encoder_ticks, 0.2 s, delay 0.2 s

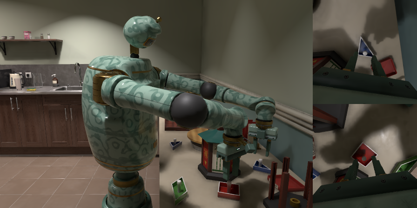R joints 92 28 -104 96 -123 88 -97, 472 -118 86, 0 -1 -100, -64 -77 0, 40. L joints 83 10 -85 47 -132 99 -104, 611 123 86, 0 0 -100, 94 -34 0, 40. Torso joints 348. Base. Camera 422 -926 509, -27 94 -20, 96 27 -1
3091,2371,861,3145,654,3054,950,40,2992,2164,1076,2578,547,3180,865,40,348,0,0,2048

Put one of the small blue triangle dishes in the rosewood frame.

3090,2359,863,3139,654,3055,955,40,2992,2164,1076,2578,547,3180,864,40,348,0,0,2048
